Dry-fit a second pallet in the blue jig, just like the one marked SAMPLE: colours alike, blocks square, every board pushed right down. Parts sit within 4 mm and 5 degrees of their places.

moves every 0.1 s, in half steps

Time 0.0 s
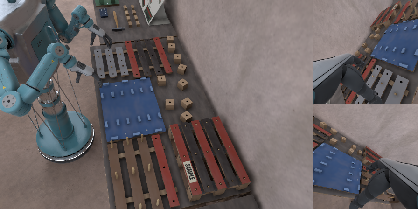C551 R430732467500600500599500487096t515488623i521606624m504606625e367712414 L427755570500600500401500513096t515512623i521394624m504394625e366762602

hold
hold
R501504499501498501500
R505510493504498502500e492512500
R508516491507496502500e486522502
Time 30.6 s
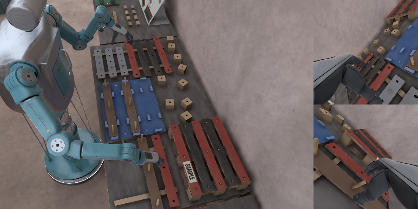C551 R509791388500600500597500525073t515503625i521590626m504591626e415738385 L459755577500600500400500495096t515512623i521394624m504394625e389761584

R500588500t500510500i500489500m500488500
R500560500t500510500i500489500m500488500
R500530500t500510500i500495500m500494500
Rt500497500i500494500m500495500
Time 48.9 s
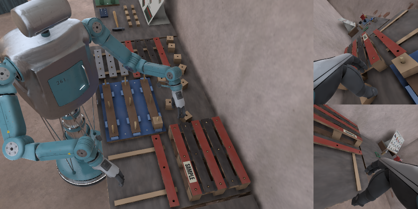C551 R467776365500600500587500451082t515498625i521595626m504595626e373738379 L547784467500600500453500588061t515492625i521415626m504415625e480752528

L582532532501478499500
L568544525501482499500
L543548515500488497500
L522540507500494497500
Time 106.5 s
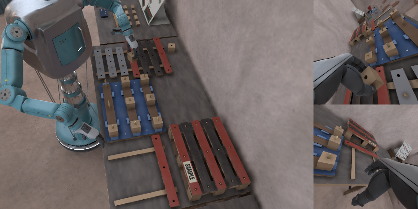C551 R439776410500600500594500465082t515498625i521595626m504595626e347731440 L476777575501600501433500574045t515485624i521425626m504425626e437740660

L429488408499526501500
L429488408499526501500
L427486409500526500500
L427486409500528500500
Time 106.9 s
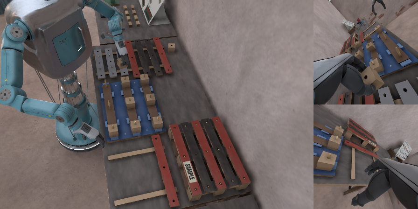C551 R439776410500600500594500465082t515498625i521595626m504595626e347731440 L459775554500600500450500586045t515485624i521425626m504425626e441752643

L427488409499528501500
L429490408499526501500
L430492412500524500500
L437496420500522500500
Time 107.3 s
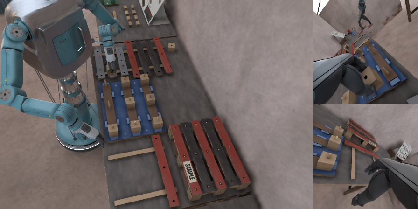C551 R439776410500600500594500465082t515498625i521595626m504595626e347731440 L443772535501600500467500594045t515485624i521425626m504425626e443759621

L455510444499516501500
L474520467499510501500
L488518487
hold
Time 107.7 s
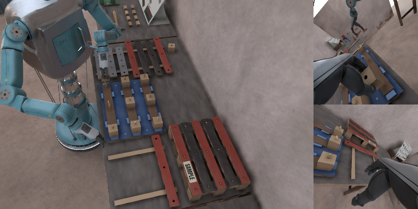C551 R439776410500600500594500465082t515498625i521595626m504595626e347731440 L436775526500600500475500597045t515485624i521425626m504425626e441761613

L500502500
hold
hold
hold
L500504500499502499500
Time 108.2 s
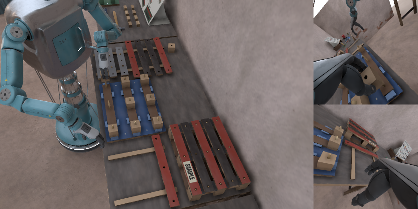C551 R439776410500600500594500465082t515498625i521595626m504595626e347731440 L436776526500600500475500597045t515485624i521425626m504425626e441762613

L497510500
L499516501
L500522500
L500532500
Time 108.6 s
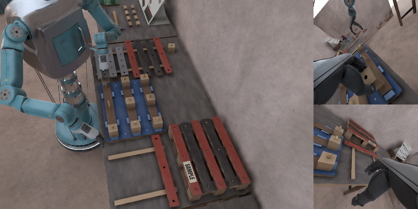C551 R439776410500600500594500465082t515498625i521595626m504595626e347731440 L436779526501600499476501597045t515485624i521425626m504425626e440762615

L500544500
L500556500
L500562500
L500556500
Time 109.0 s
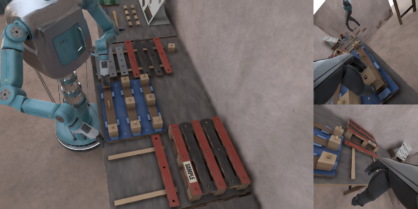C551 R439776410500600500594500465082t515498625i521595626m504595626e347731440 L436791526501600499476501597045t515485624i521425626m504425626e437763619

L499544501
L499524501
L500508500
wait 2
Lt501491499i500506499m500503499
L500500500t500499500i500500501m500501500
Lt500501500i500499500m500499500
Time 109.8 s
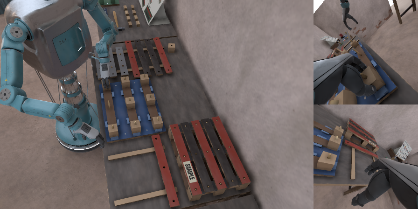C551 R439776410500600500594500465082t515498625i521595626m504595626e347731440 L436796526501600499476501597046t515486624i521425626m504425625e435764621

L500496500t500501500i500498500m500498500
L500488500t500502500i500498499m500497500
L500478500t500502500i500497500m500497500
L501464501t500507500i500491500m500491500
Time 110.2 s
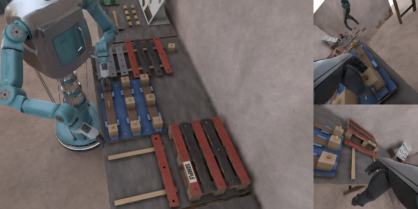C551 R439776410500600500594500465082t515498625i521595626m504595626e347731440 L436793526501600499476501597051t515488624i521422625m504422626e435764620

L505452506t500509500i500488500m500489500
L523450523501494499500t500506500
L543454542501486499500
L563462562500478500500i500499500
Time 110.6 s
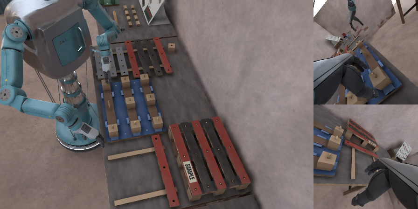C551 R439776410500600500594500465082t515498625i521595626m504595626e347731440 L441783531501600499471501596070t515496625i521411626m504411626e439761622

L572474575500474500500
L577484581500472500500
L579490580500472500500
L579498580501472501500
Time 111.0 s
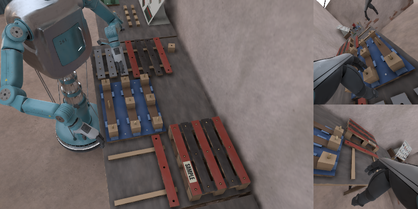C551 R439776410500600500594500465082t515498625i521595626m504595626e347731440 L455779545501600499455501590070t515496624i521411626m504411626e442755638

L579504580501472501500
L580508581501474499500
L580510581501474499500
L579512580500472500500
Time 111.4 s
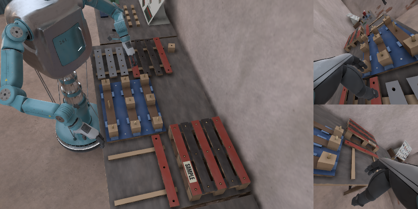C551 R439776410500600500594500465082t515498625i521595626m504595626e347731440 L472780562501600500439501579070t515496624i521411626m504411626e441745653

L579514580500472500500
L579514580501472499500
L579512580501472499500
L579512580500472500500
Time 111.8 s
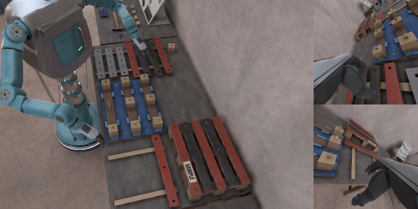C551 R439776410500600500594500465082t515498625i521595626m504595626e347731440 L489783578501600500424500565070t515496624i521411626m504411626e439737661

L580512581500472500500
L579512580500472500500
L579512580501472499500
L579512580501474499500
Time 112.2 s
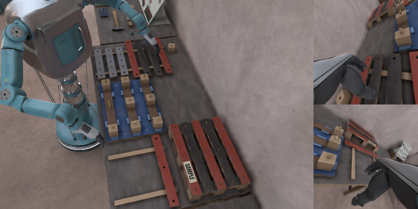C551 R439776410500600500594500465082t515498625i521595626m504595626e347731440 L508786597500600500411500546070t515496624i521411626m504411626e439732665

L579512580500474500500
L580512581500472500500
L577512581501472499500
L577512581501472499500
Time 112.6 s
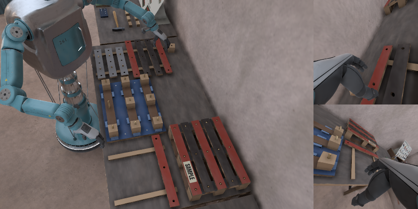C551 R439776410500600500594500465082t515498625i521595626m504595626e347731440 L522788612500600500405500530070t515496624i521411626m504411626e442732663

L579514580501472499500
L576516577500474500500
L570520569500476500500
L551524551501482499500
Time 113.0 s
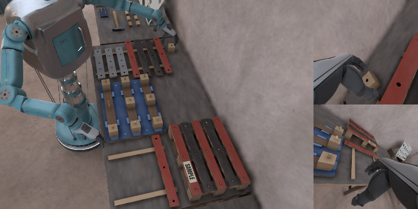C551 R439776410500600500594500465082t515498625i521595626m504595626e347731440 L539791629499600499401499511070t515496624i521411626m504411626e448734656

L531528529501490499500
L513520512501496499500
L504508504501498499500
hold
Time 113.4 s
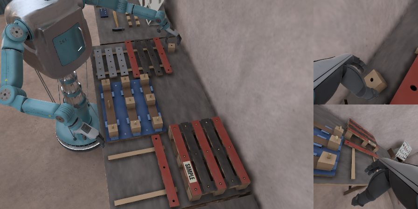C551 R439776410500600500594500465082t515498625i521595626m504595626e347731440 L545795635500600500400500504070t515496624i521411626m504411626e451736652

hold
L500526497t500498500i500502500m501503500
L500548497500498500500t500492500i500508500m501508500
L499544499t500488500i500511500m500512500
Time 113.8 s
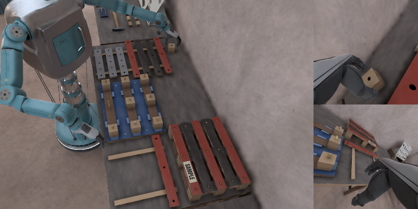C551 R439776410500600500594500465082t515498625i521595626m504595626e347731440 L545800634500600500400500503065t515493625i521413626m504414626e451738650

L500522500t500489500i500511500m500512500
Lt500490500i500510500m500506500
Lt500502500i500505500
L500502500t501497499m500503499
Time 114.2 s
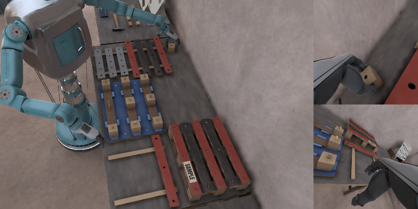C551 R439776410500600500594500465082t515498625i521595626m504595626e347731440 L545803634500600500400500503047t515486625i521424626m504423626e451739649

Lt501486498i499509498m500506498
Lt502474495i499514497m500509498
L500500500t502472494i499516496m500509498
L500498500t502472494i500518496m500511498
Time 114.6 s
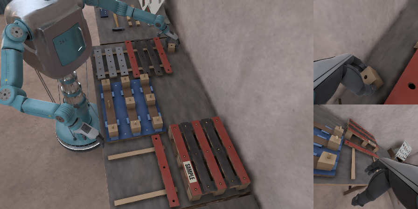C551 R439776410500600500594500465082t515498625i521595626m504595626e347731440 L545803634500600500400500503044t515484624i521425625m504425625e451739649

Lt502473494i500517496
L500494500t502475495i500516497
L499476499t501476495i499514497m500509497
L495458491500502500500t501478496m500508498
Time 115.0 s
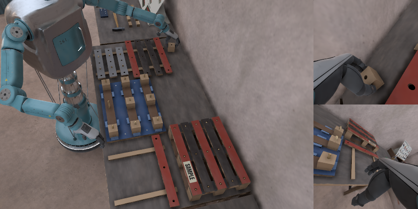C551 R439776410500600500594500465082t515498625i521595626m504595626e347731440 L544800634500600500400500503044t515485624i521425625m504425626e451738650

L481450469500508500500t501480497i500512498
L462452443500516500500
L449458422500520500500t501481497i500511498m501507498
L441468410500522500500
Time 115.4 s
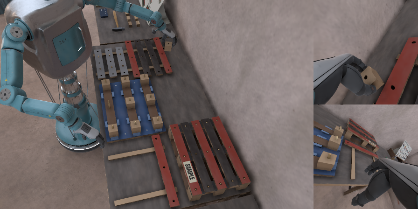C551 R439776410500600500594500465082t515498625i521595626m504595626e347731440 L536790621501600501401501514045t515485624i521425625m504425626e447736656

L439474404499524501500t501482497
L439474404499524501500
L440474403499524501500
L439476404499524501500
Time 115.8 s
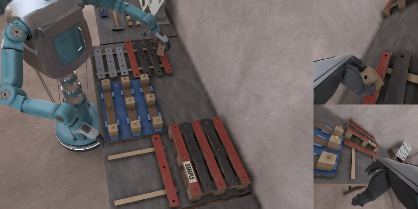C551 R439776410500600500594500465082t515498625i521595626m504595626e347731440 L523785601501600500405501531045t515485624i521425625m505425626e445736657

L440476406499524501500
L440474406501522501500
L439474404501522501500
L439474404499524501500
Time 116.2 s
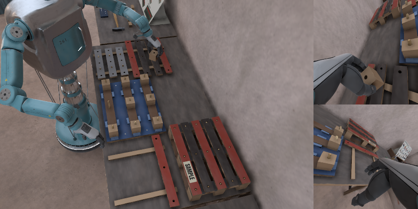C551 R439776410500600500594500465082t515498625i521595626m504595626e347731440 L510780581500600501411500546045t515485624i521426625m505425626e447739653

L440476406499524501500
L439476404499524501500
L440478403500524500500
L440480403500524500500
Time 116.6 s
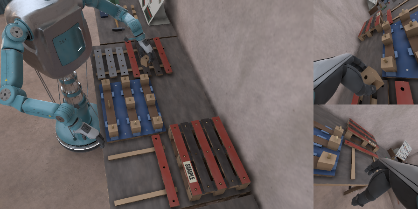C551 R439776410500600500594500465082t515498625i521595626m504595626e347731440 L499776564500600501420500559045t515485624i521426625m505425626e450745643

L439484404499524501500
L439486404499524501500
L438490403500524500500
L438494403500524500500
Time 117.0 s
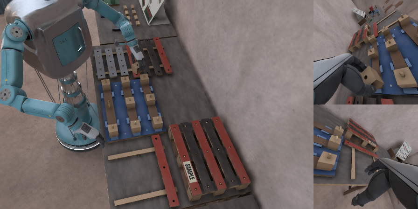C551 R439776410500600500594500465082t515498625i521595626m504595626e347731440 L484772541500600501433500574045t515485624i521425625m505425626e453750628

L438498403499524501500
L438498403499524501500
L438496403499524501500
L439496404500524500500
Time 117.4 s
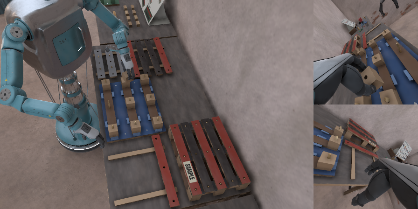C551 R439776410500600500594500465082t515498625i521595626m504595626e347731440 L472772523500600500445500583045t515485624i521425625m505425626e454753610

L439496404500524500500
L438498403499524499500
L438498403497524500500
L438498403499524501500
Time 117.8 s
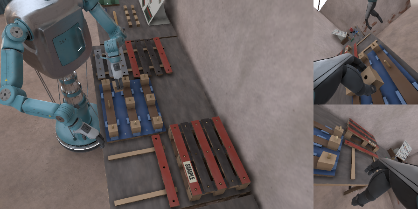C551 R439776410500600500594500465082t515498625i521595626m504595626e347731440 L457772500500600500463500593045t515485624i521425625m505425626e451752592

L442500407500522500500
L445504415500520500500
L460516440499514501500
L477522465497510500500
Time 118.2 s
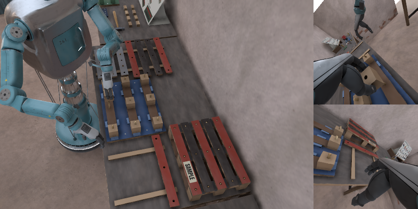C551 R439776410500600500594500465082t515498625i521595626m504595626e347731440 L447774485500600501475499597045t515485624i521425625m505425626e447749577

L491520487
L499510499
hold
hold
hold
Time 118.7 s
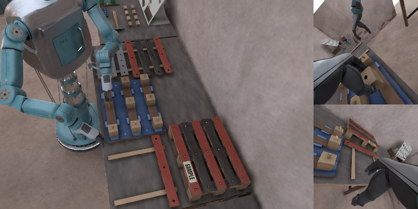C551 R439776410500600500594500465082t515498625i521595626m504595626e347731440 L447776484500600500476500597045t515485624i521426625m505425626e446750576

L501504499503498500500
L501510499
L499516499501500499500
L500522500
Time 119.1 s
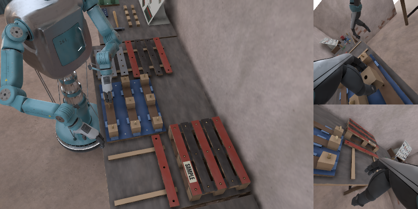C551 R439776410500600500594500465082t515498625i521595626m504595626e347731440 L447778484500600501475499597045t515485624i521425625m505425626e445750576

L500532500
L500542500e497508508
L500556500
L500562500
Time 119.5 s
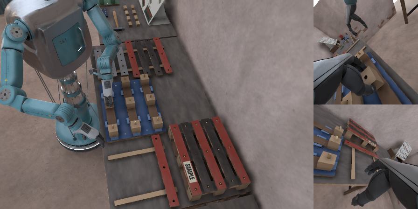C551 R439776410500600500594500465082t515498625i521595626m504595626e347731440 L447788484501600501475499597045t515485624i521425625m505425626e444752578

L500558500
L500544500
L500524500
hold
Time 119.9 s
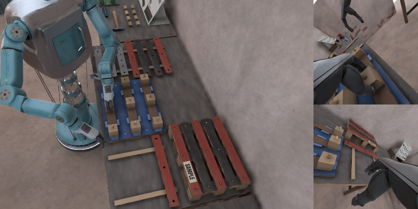C551 R439776410500600500594500465082t515498625i521595626m504595626e347731440 L447796484501600501475499597045t515485624i521426625m505425625e442754579

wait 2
Lt500490499i500505499m500503499
Lt500499500i500499500m500500501
L500500500t500501500m500499500
L500498500t500501500i500498500m500498500
L500488500t500502500i500498500m500498499
L500476503t500502500i500497500m500497500
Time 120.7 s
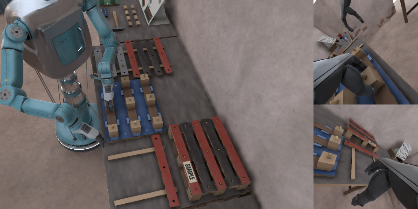C551 R439776410500600500594500465082t515498625i521595626m504595626e347731440 L447795484501600501475499597050t515488625i521423625m504423625e442754579

L500462503t500507500i500491500m500491500
L501454507t500509500i500488500m500488500
L505448527t500506500
L509448556
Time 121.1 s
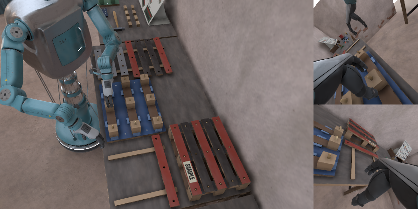C551 R439776410500600500594500465082t515498625i521595626m504595626e347731440 L447786486501600501475499597069t515496625i521412625m504412625e445753580

L512458583
L515468601
L516478609
L516484609
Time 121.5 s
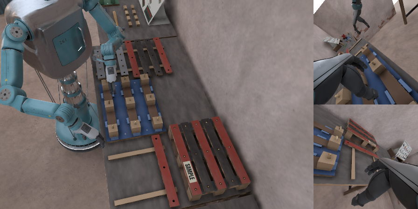C551 R439776410500600500594500465082t515498625i521595626m504595626e347731440 L450778506501600500475500597071t515496625i521411625m504410625e450755597

L516490609500500503500
L515492604e512488604
L512494583
L508496557
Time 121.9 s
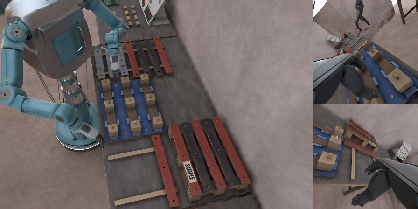C551 R439776410500600500594500465082t515498625i521595626m504595626e347731440 L453776526500600500475500597071t515496625i521411625m504410625e452753618

L504498529
L501500510
hold
hold
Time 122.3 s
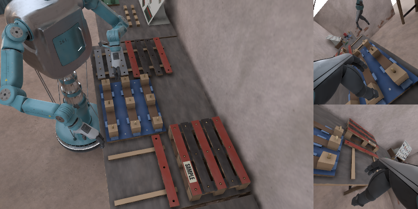C551 R439776410500600500594500465082t515498625i521595626m504595626e347731440 L454776530500600500475500597071t515496625i521411625m504410625e452752622

B501499500
B503495504
B506487511
B511478520
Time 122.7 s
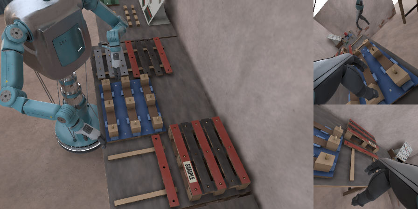C551 R441776409500600500594500467082t515498625i521595626m504595626e349731437 L454776529500600500474500597071t515496625i521411625m504410625e451752620

B516469527
B520460534
B523454539
B526449544
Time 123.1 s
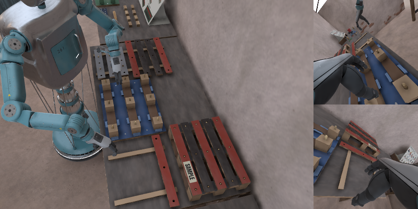C551 R454776399500600500597500476082t515498625i521595626m504595626e360731418 L456776520500600500465500593071t515496625i521411625m504410625e444752610

B529445548
B531441551
B532440553
B532441552
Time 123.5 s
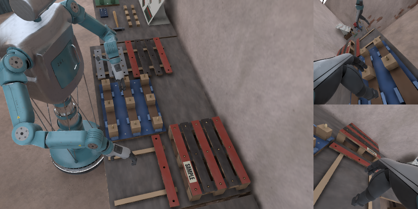C551 R480776385500600500600500493082t515498625i521595626m504595626e381731391 L461776504500600500449500586071t515496625i521411625m504410625e435752594

B531442551
B529445548
B527450544
B524455539
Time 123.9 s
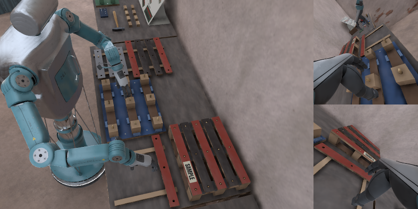C551 R503776376500600500600500507082t515498625i521595626m504595626e405731368 L467776492500600500437500578071t515496625i521411625m504410625e428752577

B520462534
B515469527
B511478519
B506487511
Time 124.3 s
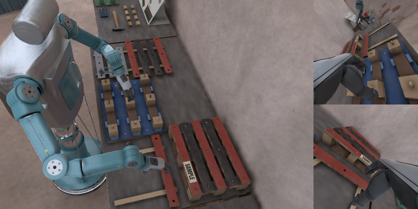C551 R516776374500600500599500515082t515498625i521595626m504595626e420731357 L471776486500600500432499573071t515496625i521411625m504410625e426752566

hold
hold
hold
hold
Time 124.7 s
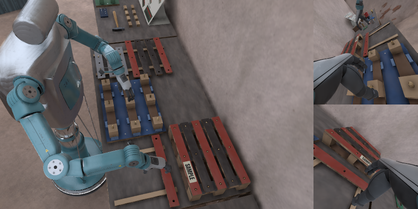C551 R516776374500600500599500515082t515498625i521595626m504595626e421731356 L471776487500600500432500573071t515496625i521411625m504410625e426752566

L501500499
hold
hold
L504502523500494500500t500502500i500498500m500498500
